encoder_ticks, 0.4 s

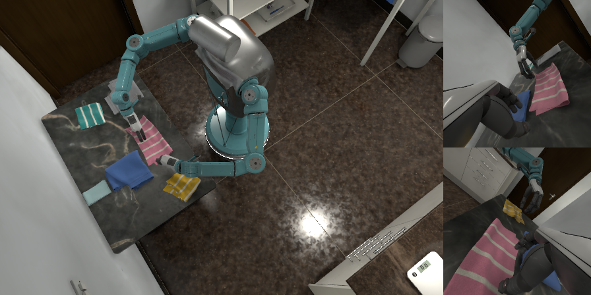R joints 93 27 -92 72 111 -49 -45, 600 -59 826, 3 5 -100, 19 98 6, 70, tips 15 5 125, 21 89 126, 4 89 125. L joints 62 52 -52 95 95 -45 -35, 585 180 853, 18 -29 -94, -50 80 -34, 31, tips 15 -24 125, 21 -69 126, 4 -70 125. Torso joints 208. Base. Camera 637 798 2409, -19 -31 -93, -81 58 -3
3109,2354,1004,2865,3311,1486,1531,70,15,5,125,21,89,126,4,89,125,2757,2634,1451,3131,3128,1536,1655,31,15,-24,125,21,-69,126,4,-70,125,208,0,0,2048

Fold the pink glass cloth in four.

3113,2300,997,2813,3353,1420,1426,70,15,5,125,21,89,126,4,89,126,2766,2641,1444,3111,3171,1528,1607,30,15,-24,125,21,-69,126,4,-70,125,208,0,0,2048
